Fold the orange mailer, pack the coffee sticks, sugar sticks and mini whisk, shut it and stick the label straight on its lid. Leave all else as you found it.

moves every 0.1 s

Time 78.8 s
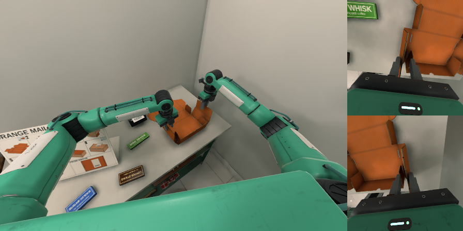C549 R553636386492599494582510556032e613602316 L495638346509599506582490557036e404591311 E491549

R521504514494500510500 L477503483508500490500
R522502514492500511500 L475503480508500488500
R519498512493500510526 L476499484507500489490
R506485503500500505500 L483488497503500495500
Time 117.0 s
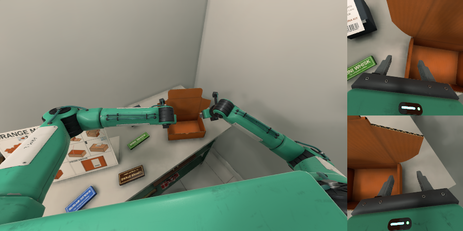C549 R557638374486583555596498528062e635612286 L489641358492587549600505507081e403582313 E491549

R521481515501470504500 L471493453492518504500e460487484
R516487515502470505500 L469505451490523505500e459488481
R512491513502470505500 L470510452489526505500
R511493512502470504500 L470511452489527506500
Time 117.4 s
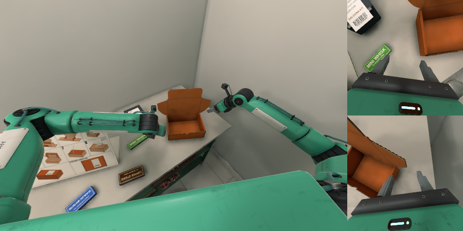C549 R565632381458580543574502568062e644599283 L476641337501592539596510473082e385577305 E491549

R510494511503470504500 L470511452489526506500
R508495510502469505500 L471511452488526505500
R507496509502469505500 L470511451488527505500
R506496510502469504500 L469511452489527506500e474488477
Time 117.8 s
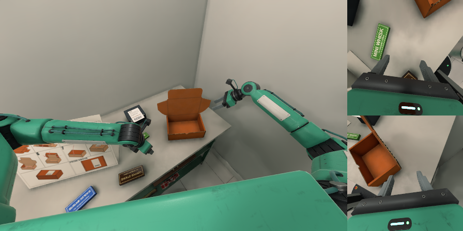C549 R569629386437574522536503593062e641599289 L463646317505597522576510436082e370573294 E491549

R505495512502470503500 L469511452489526506500e478487479
R500492519502473503500 L470510453489525505500
R494491525502478503500 L472509457489524505500
R489490523501487501500 L478507467492518504500
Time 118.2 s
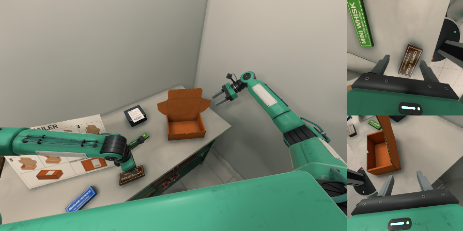C549 R570626395429570496495500600062e627600306 L451650297502600505546504411082e361569285 E491549

R489493518 L486504478495512503500
R494496509 L493502488
R499498501
L500500498499500500500
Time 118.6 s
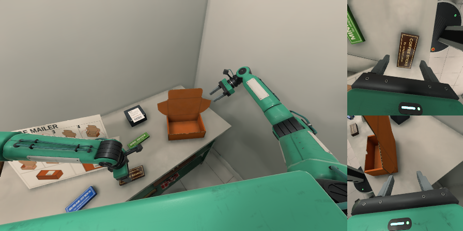C549 R567624400429571494491500600062e622598312 L447651291500600501536501407082e359569282 E491549

R500500499
R499500499500500500500
hold
L500504499
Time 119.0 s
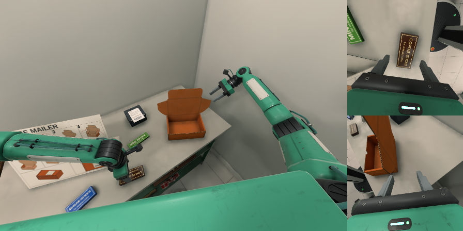C549 R567624400429571494491500600062e622598312 L447651291500600500536500407082e359569282 E491549

L501510498
L502517498
L502523499
L502526499
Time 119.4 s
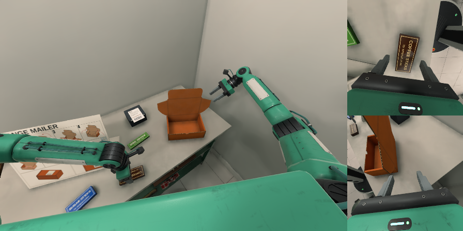C549 R567624400429571494491500600062e622598312 L448658291500600500536500407082e361573283 E491549

L501526498
L500520498e504510502
L500512499e503504503
L500505499
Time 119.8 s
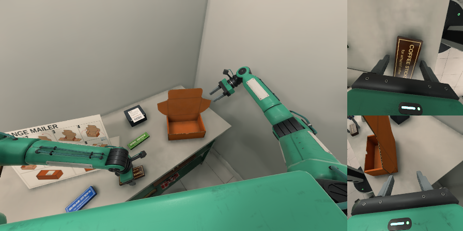C549 R567624400429571494491500600062e622598312 L448667291500600500536500407082e363578284 E491549

hold
hold
L499499499501500500460
L499499499501500500460
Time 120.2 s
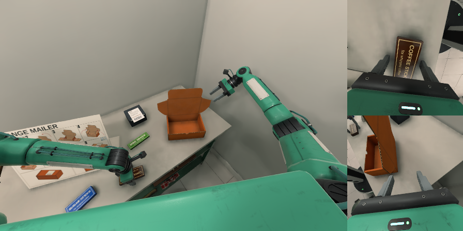C549 R567624400429571494491500600062e622598312 L448668291500600500536500407072e362578284 E491549

L500500499500500500460
L500500499500500500460
L500500499500500500490
L500500499500500500490
L500500499500501500490
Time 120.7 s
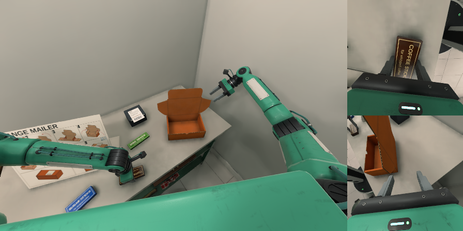C549 R567624400429571494491500600062e622598312 L448668291500600501536501407054e362578284 E491549

hold
hold
hold
hold
L499491499
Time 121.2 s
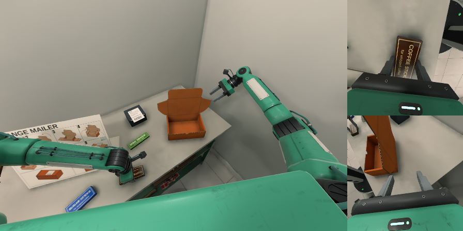C549 R567624400429571494491500600062e622598312 L448667291500600501535501406054e362578284 E491549

L501480501
L511471509500501500500
L522466519500502500500
L533471529499504500500
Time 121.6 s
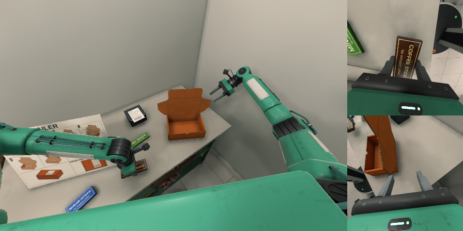C549 R567624400430571494491500600062e622598312 L455654297500600500533500406054e365573289 E491549

L540480536500505500500e538488540
L543484538500505500500e542490539
L543485537500505500500e542493534
L543484537501505500500e541493530
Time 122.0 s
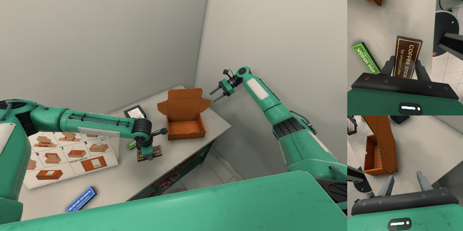C549 R567624400429571494491500600062e622598311 L474648314499600500526500403054e383568305 E491549

L542484537501505499500e542493526
L543484538501505499500
L543485538501505500500
L542487539500505500500
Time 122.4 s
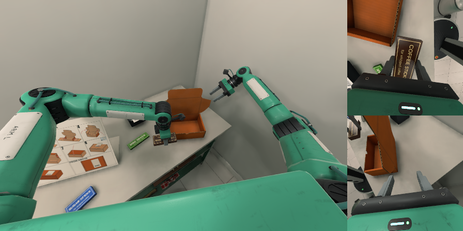C549 R567624400429571494491500600062e622598311 L493641331499600500518500402054e402565316 E491549

L542490540500504499500
L542497540501504499500
L541503540502504500500e551504511
L539506539501504500500e551505508
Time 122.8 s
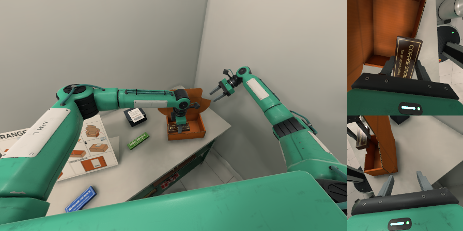C549 R567624400429571494492500600062e622598311 L512641350499600499512500401054e423566322 E491549

L536506537501503499500e547509504
L527505528501502499500e539508502
L516503517
L506501508
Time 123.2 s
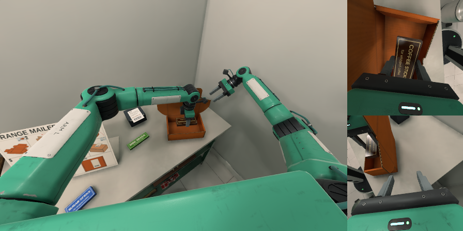C549 R566624400429571494491500600062e621598311 L523643361500600500509500400054e439569323 E491549

L500500502501501500500
hold
hold
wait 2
L499498498
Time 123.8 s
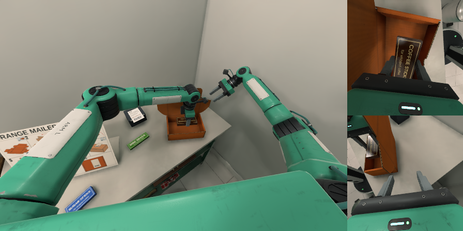C549 R567624400429571494491500600062e621598311 L523643361500600500508500400054e440569323 E491549

L499498497
hold
hold
hold
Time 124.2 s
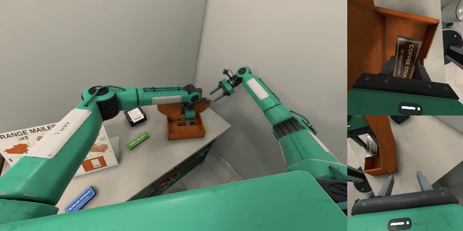C549 R567624400429571494491500600062e622598311 L523643361500600500508500400054e440569323 E491549

L499508502500499499500
L500518504
L500527502
L500531500
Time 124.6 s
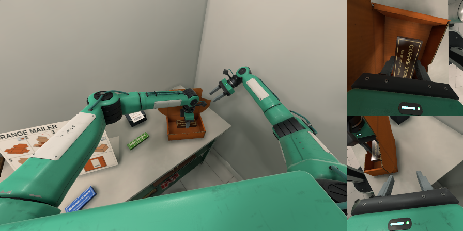C549 R567624400429571494491500600062e622598311 L523652362500600500509500400054e442574322 E491549

L500533498
L499530498e509517496
L499523499e508512497
L499514499
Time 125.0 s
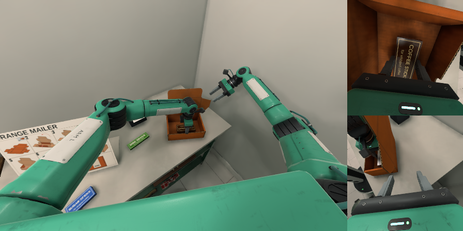C549 R567624400429571494491500600062e622598311 L523664362500600500509500400054e444581320 E491549

L499508499
L499505498500500500518
L499503498
L499500499
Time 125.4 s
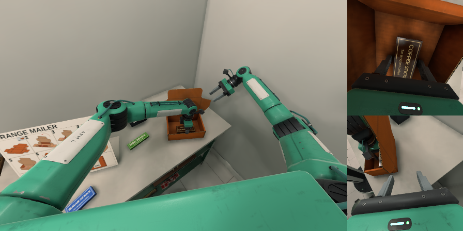C549 R567624400429571494491500600062e622598311 L523667362500600500509500400072e445583320 E491549

hold
hold
hold
L499490499
L499478499
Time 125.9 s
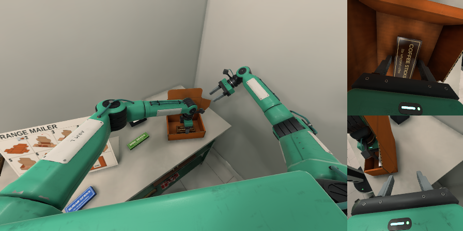C549 R567624400429571494491500600062e621598311 L523664362500600500509500400072e445582320 E491549

L498462498
L495451496500499500504e489472506
L482453487500497500500
L469461478500495500500
